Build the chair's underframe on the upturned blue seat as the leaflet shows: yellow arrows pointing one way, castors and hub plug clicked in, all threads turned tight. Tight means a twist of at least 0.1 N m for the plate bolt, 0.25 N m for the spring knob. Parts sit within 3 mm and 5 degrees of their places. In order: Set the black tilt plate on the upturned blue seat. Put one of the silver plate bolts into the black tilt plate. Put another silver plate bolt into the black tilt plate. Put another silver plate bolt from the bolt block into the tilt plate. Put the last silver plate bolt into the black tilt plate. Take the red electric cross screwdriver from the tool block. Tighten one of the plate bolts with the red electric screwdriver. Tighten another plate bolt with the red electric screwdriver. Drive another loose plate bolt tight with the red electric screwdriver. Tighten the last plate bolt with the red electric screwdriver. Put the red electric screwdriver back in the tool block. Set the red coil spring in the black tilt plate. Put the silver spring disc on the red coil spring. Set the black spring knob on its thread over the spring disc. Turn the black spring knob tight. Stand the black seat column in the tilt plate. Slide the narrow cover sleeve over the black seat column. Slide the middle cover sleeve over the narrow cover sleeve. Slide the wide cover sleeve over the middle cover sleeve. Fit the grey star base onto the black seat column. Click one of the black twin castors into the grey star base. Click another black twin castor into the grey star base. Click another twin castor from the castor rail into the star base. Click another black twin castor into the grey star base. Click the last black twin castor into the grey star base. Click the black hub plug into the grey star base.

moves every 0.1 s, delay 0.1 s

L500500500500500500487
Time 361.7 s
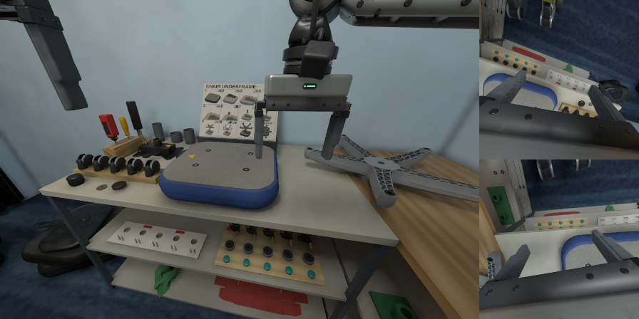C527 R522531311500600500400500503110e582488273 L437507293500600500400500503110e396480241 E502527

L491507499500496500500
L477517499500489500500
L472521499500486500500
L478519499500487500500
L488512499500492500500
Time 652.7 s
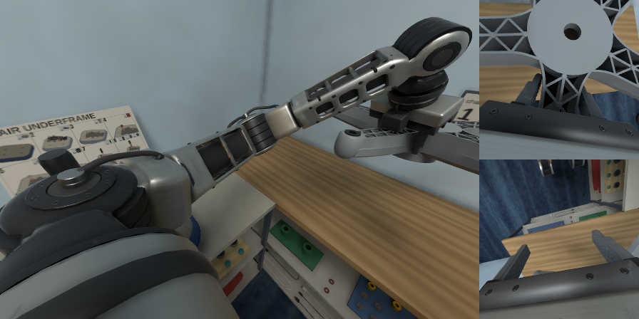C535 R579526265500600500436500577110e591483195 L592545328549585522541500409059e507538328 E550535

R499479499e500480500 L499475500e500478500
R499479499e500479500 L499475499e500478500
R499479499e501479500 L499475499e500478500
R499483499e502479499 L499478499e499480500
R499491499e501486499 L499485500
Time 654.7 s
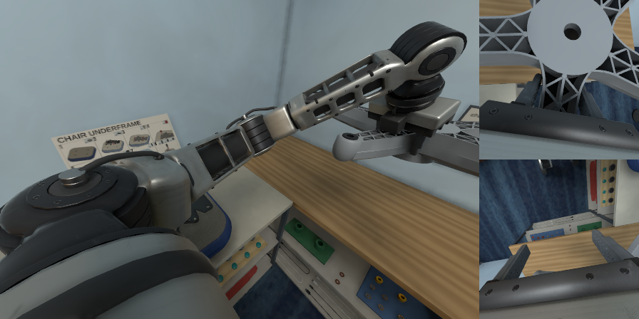C535 R579527265500600500436500577110e588484193 L592546328550584523542500409059e502540326 E550535

B432499515
B432499514
B433499514
B437499513
B442499512
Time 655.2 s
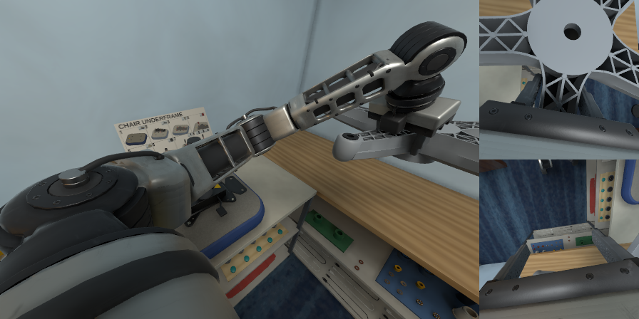C535 R579526265500600500436500577110e591484195 L592546328550584523541500409059e506540329 E550535

B448500510
B455500509
B464500508
B474500506
B484500503
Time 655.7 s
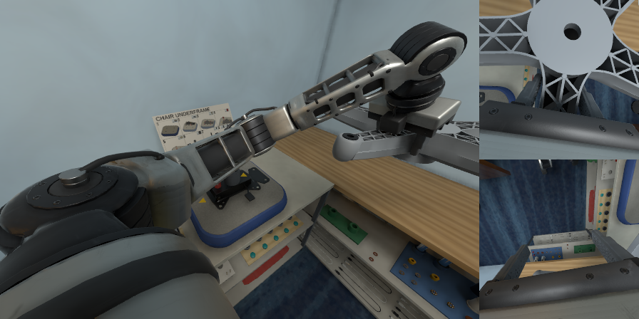C535 R579526265500600500436500577110e591484195 L592546328550584523541500409059e506540329 E550535

B494500502
B500500506
B501500516
B501500528
B501500539
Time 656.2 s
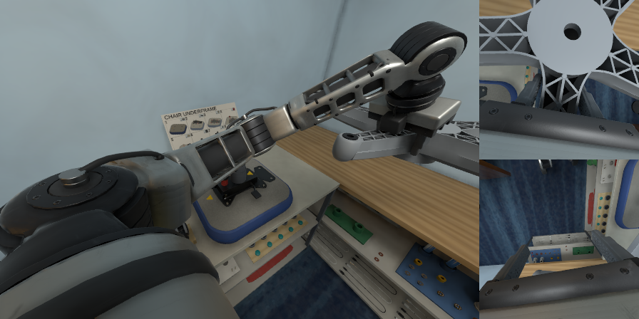C535 R579526265500600500436500577110e591484195 L592546328550584522541500409059e505540329 E550535

R498499500 L498493501 B502500549
B503500558
L498495501501499496500 B503500565
B503500571
R498499499 L498494499 B503500576
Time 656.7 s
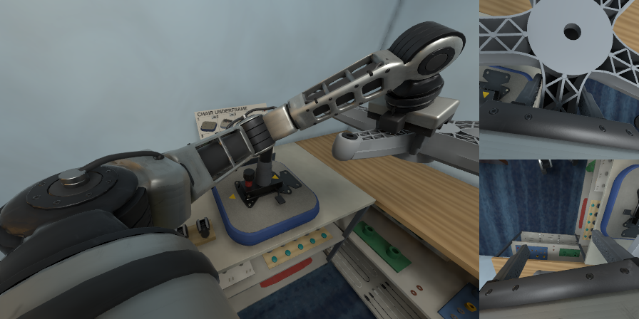C535 R579526265500600500436500577110e591484195 L591546329550584523542500409059e505540329 E550535

B504501579
B504501579
B504500577
R498499499 B503500575
B503500570
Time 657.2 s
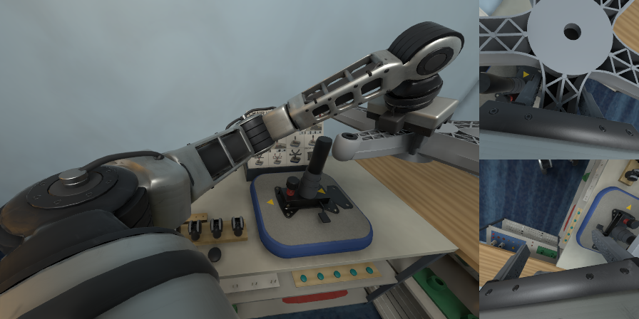C535 R579526265500600500436500577110e591484195 L591546329550584523542499409059e505540328 E550535

L499494499501501496500 B503500564
L500494499 B503500556
R500500498 B502500547
B502500537
L500494497 B501500526
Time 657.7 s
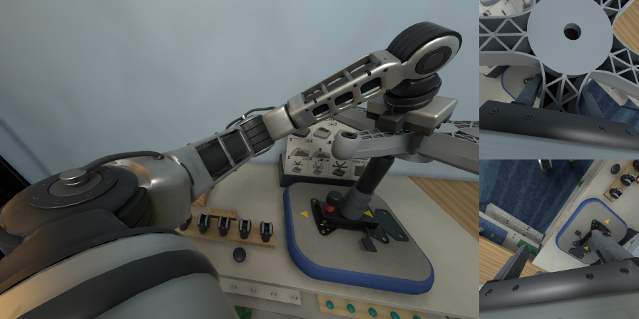C535 R579526265500600500436500577110e591484195 L591546329550584521542498409059e505540329 E550535

R499499498 B501500515
R500499497 L501494497
hold
hold
hold
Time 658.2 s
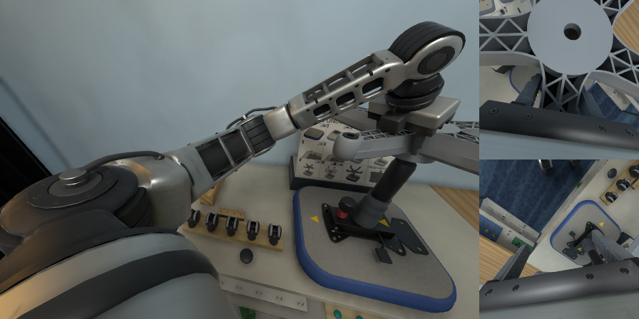C535 R579526265500600500436500577110e591484194 L592546328550584521542498409059e506540328 E550535

hold
L498495499501500496500 E493501
E471506
L499495498502500496500 E438513
E406521
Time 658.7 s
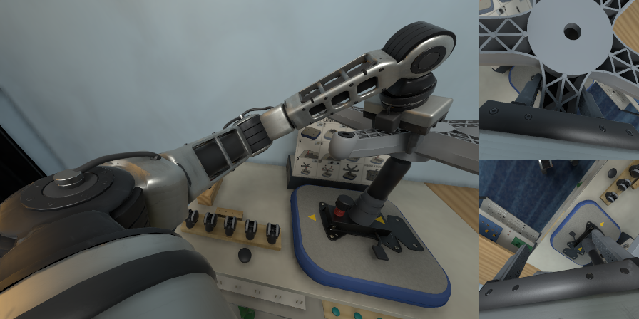C535 R578526267500600500433500574110e592484198 L588546331549584522544498410059e502540329 E548535

E385525
E383526
E401522
E434514
L500494499504500498500
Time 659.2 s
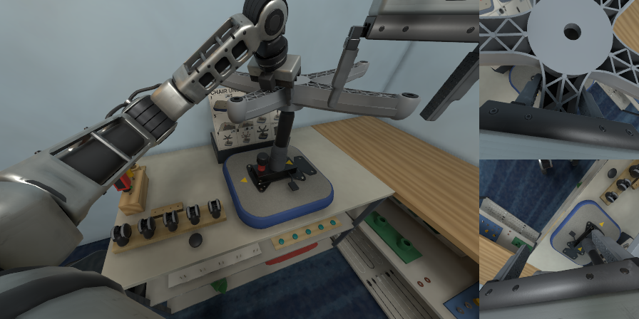C542 R544523304500600500404500529110e592481252 L519543363530584545584498446059e447537317 E517542

hold
hold
hold
hold
hold
L504497495505500499500
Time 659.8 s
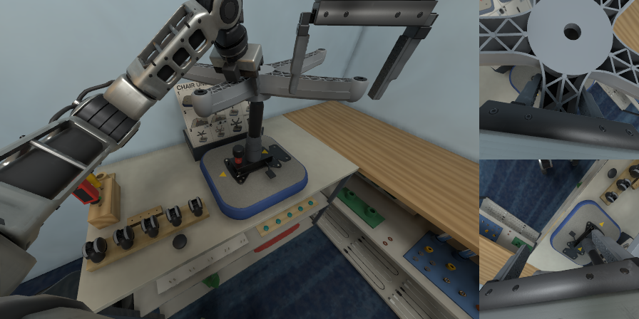C544 R534523309500600500402500517110e588480263 L503542365524584548590499457059e436537311 E510544

L508501491
L508500491504501499500
hold
hold
hold
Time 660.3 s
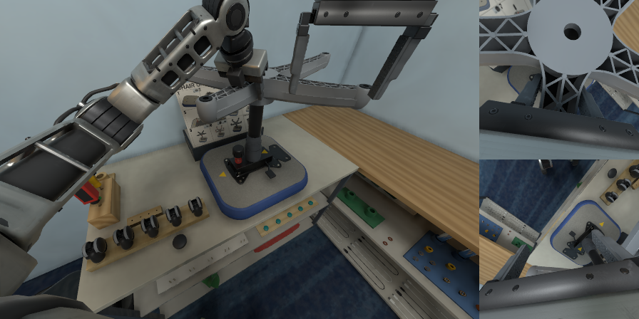C544 R534523309500600500402500517110e588480263 L505544363524584549590500456059e437538311 E510544

hold
hold
L501493500
hold
L501493499
hold
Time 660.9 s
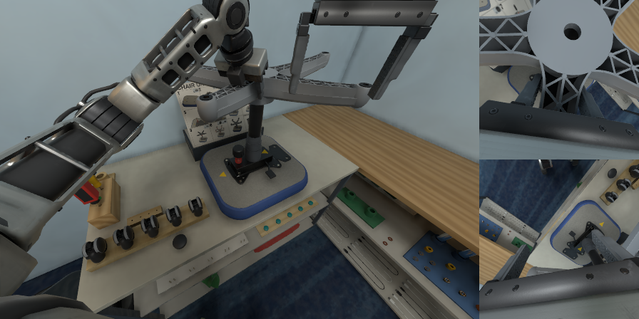C544 R534523309500600500402500517110e588480263 L505544363524584549590500456059e438537311 E510544

hold
hold
L500496499
L500498498
L500500497
L500500497504500499500
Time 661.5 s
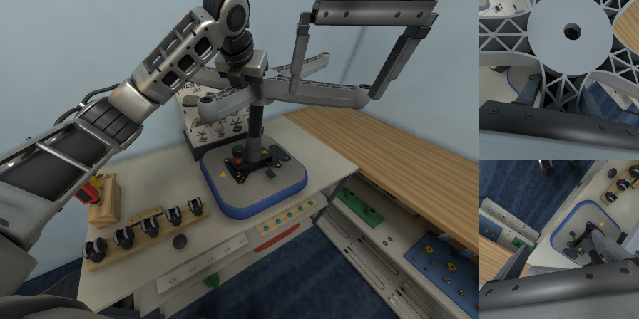C544 R534523309500600500402500517110e588480263 L505545363524584549590500456059e437538311 E510544

L500500497
L500500498
L500500499
L499500499
L499500498
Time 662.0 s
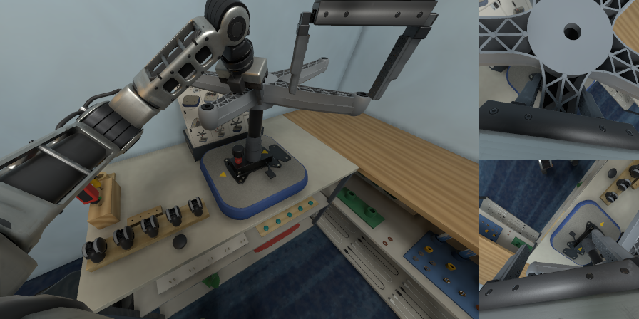C544 R534523309500600500402500517110e588480263 L505548362523584549590500456059e437540310 E510544

L500500499
L500500499
L500500499
L500500499
L500500499
